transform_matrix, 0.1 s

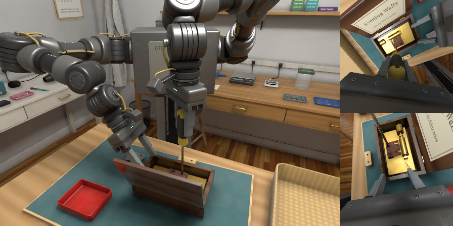R 525 -85 82, 21 53 -82, 93 -36 0, 59. L 550 20 209, 0 0 -100, -89 -46 0, 33. Camera 1002 -7 488, -88 -2 -47, -1 100 -1
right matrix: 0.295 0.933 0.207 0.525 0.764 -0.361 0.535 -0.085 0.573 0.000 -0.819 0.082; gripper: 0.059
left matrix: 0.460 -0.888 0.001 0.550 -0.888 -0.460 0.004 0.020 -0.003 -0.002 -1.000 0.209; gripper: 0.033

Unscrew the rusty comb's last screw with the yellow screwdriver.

right matrix: 0.296 0.933 0.204 0.525 0.767 -0.360 0.531 -0.085 0.569 -0.001 -0.822 0.077; gripper: 0.060
left matrix: 0.771 -0.636 -0.001 0.551 -0.636 -0.771 0.004 0.019 -0.004 -0.002 -1.000 0.205; gripper: 0.000
